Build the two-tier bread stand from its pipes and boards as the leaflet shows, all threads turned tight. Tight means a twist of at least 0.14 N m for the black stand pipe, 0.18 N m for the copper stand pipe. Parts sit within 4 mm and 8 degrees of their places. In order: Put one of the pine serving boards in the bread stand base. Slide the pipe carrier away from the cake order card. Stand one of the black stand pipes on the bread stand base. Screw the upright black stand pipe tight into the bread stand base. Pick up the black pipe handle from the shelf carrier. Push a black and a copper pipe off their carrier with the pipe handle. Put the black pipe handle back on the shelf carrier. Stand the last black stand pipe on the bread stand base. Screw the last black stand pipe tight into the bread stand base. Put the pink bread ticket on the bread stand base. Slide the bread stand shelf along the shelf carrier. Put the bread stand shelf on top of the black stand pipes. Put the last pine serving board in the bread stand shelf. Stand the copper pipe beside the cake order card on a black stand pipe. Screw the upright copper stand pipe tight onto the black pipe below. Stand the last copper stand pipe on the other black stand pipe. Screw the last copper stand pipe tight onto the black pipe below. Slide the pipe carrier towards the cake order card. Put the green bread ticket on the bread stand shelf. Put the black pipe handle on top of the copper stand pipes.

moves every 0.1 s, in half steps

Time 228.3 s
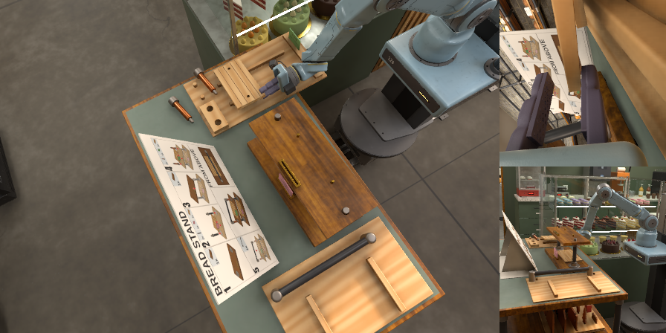C571 R500704380415521452519598509027e572618397

R500500500498500501473
R500500500
hold
hold
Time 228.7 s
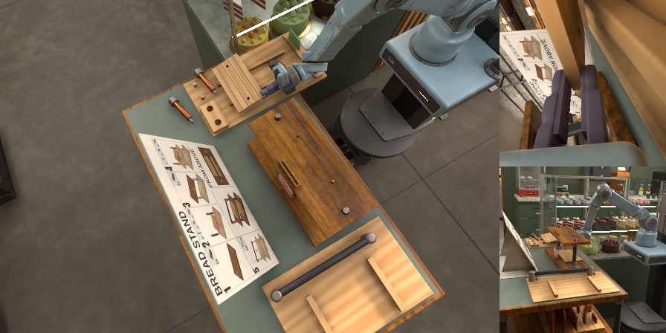C571 R500704380415520451518598509010e572618397

hold
hold
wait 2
R500492500
R503480501
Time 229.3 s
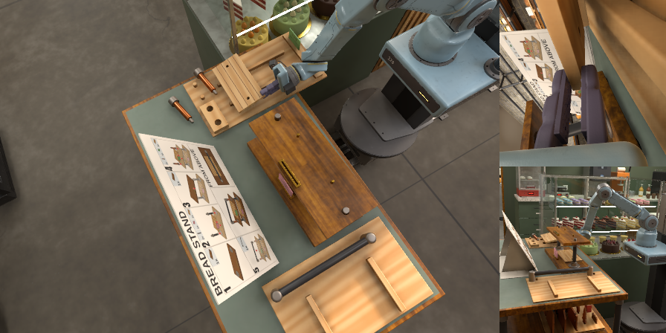C571 R500703380415520451519598509010e572618397

R506460499
R510444493
R517428479499500503500
R523418468
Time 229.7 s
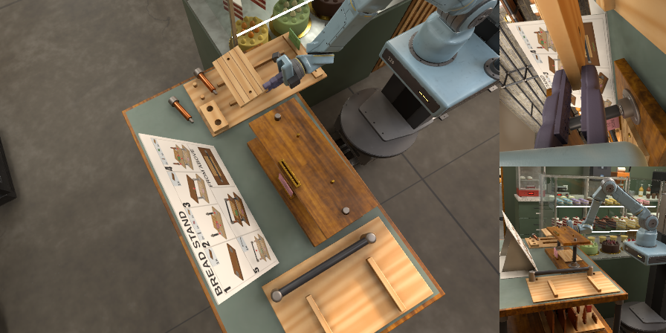C571 R502692378415520451518598508010e579608397

R527416462497500503500
R528412455497498503500
R532418448497498503500
R534426445497500503500
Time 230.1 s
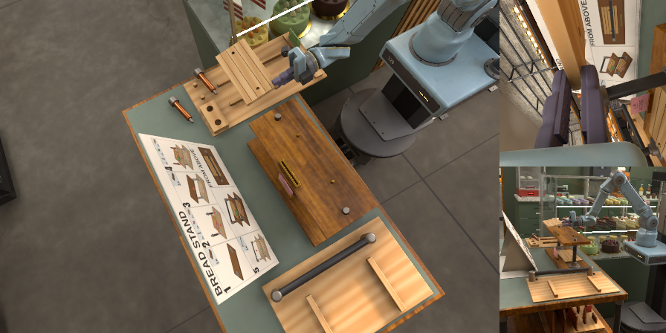C571 R510672367415517450516599506010e593595396

R538434439497500503500
R540440434497498503500
R542448428498498505500
R547456424
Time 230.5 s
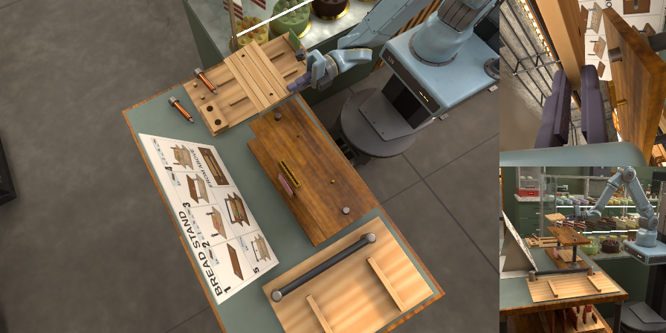C571 R519660353415514449514599504010e606587393

R552462420497500503500
R552466420
R551468418497498503500
R551468418497498503500
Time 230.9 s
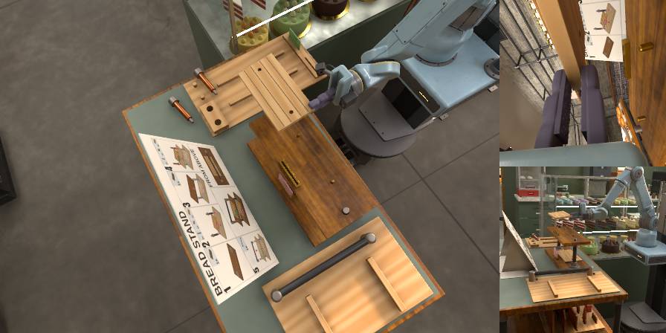C571 R531653335415512449512599502010e617584388

R551468418497500503500
R551472418497500503500
R549484419497498503500
R547502424497498503500
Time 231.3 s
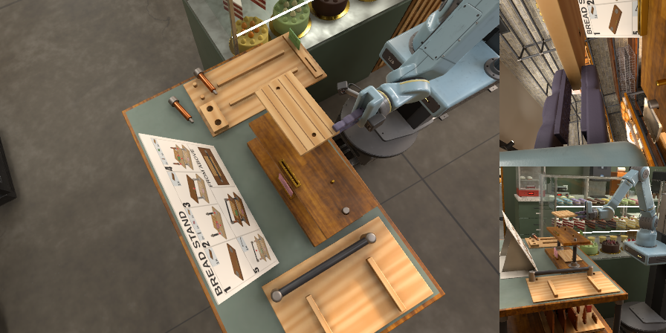C571 R542648318415509448511599500010e626584382

R545524429497500503500
R544540432498500505500
R538552439
R534556445497498503500
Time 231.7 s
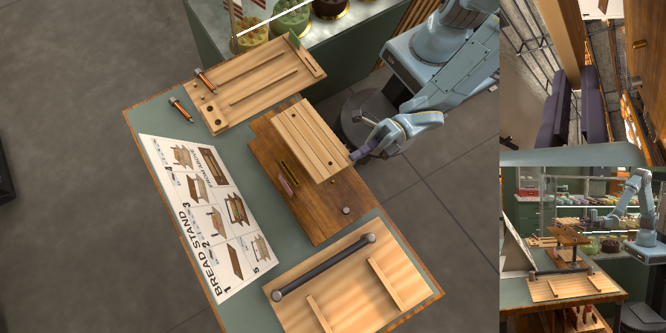C571 R551657303415506448508600498010e629591371

R526544460
R515528476
R508512488
hold
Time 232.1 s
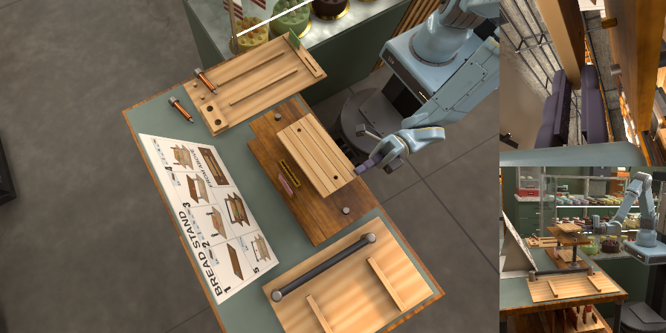C571 R555663298415505447508600498010e630596364

hold
hold
hold
R500510500
R500520500
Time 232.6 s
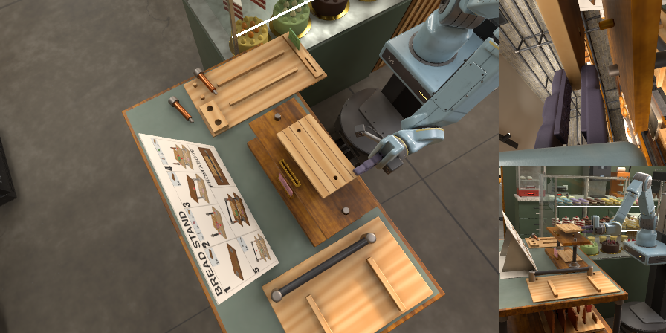C571 R555664299415505447508600498010e630597363

R500522500
R498518501
R500514500
R500510500
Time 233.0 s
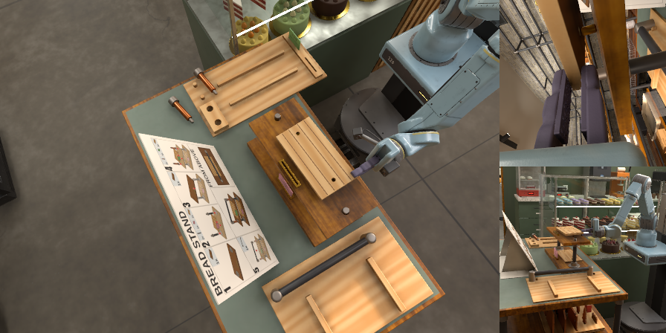C571 R554668298415505447508600498010e629599361

R500508500
R500506500
hold
hold
hold
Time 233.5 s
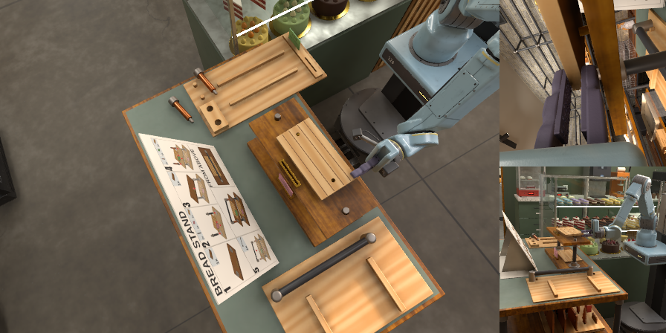C571 R554669298415505447508600498010e629600360

R500500500500500500510
hold
hold
hold
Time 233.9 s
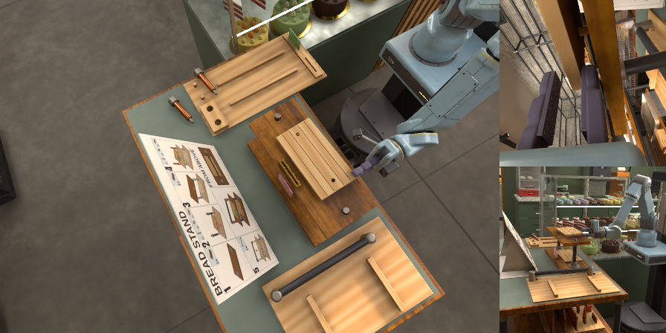C571 R554669298415505447508600498020e629600360

R500500500503500497500
R500502500512500492500
R503502503514500492500
R510502507510498493500
